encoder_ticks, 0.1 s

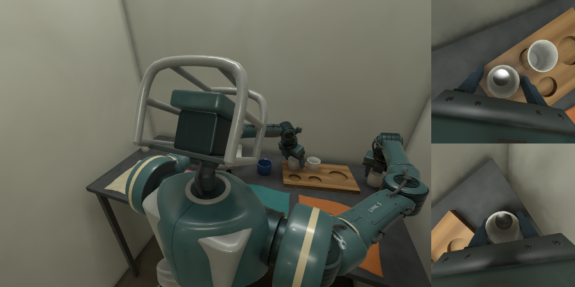R joints 93 34 -95 39 -93 74 -160, 678 -397 44, 29 -8 -95, -23 -97 1, 57. L joints 98 -4 -105 50 95 -62 27, 632 -72 51, 36 -19 -91, -46 -89 0, 80. Torso joints 254. Base. Camera -251 -219 635, 72 49 -49, 53 -84 -6
3105,2438,973,2497,992,2886,222,57,3165,2004,857,2612,3130,1341,2360,80,254,0,0,2048

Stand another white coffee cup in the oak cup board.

3133,2446,975,2519,991,2914,230,54,3190,2026,869,2652,3131,1322,2376,84,254,0,0,2048
